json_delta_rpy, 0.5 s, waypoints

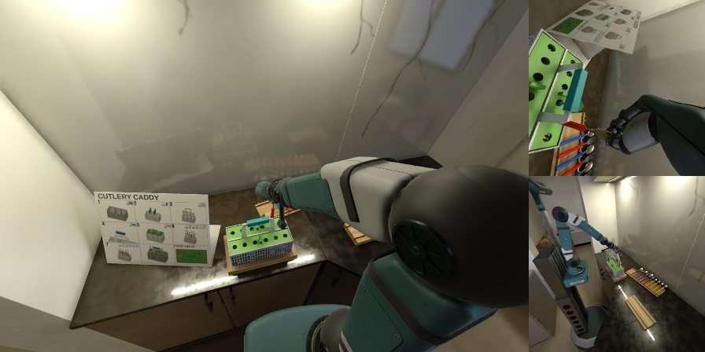R 495 86 264, 44 -39 -81, 59 80 -7, 0, tips 15 40 124, 23 53 126, 6 52 125. Base. Camera 22 165 820, 72 -7 -69, -10 -100 0

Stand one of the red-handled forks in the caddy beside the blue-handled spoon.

{"arm": {"position": {"x": -13.3, "y": 5.5, "z": -25.5}, "rotation": {"roll": 7.1, "pitch": 14.5, "yaw": -12.7}, "thumb": {"thumb_x": -0.1, "thumb_y": 9.1, "thumb_z": -3.0}, "index": {"index_x": -1.0, "index_y": -4.3, "index_z": -1.6}, "middle": {"middle_x": 0.7, "middle_y": -4.4, "middle_z": -2.1}}}
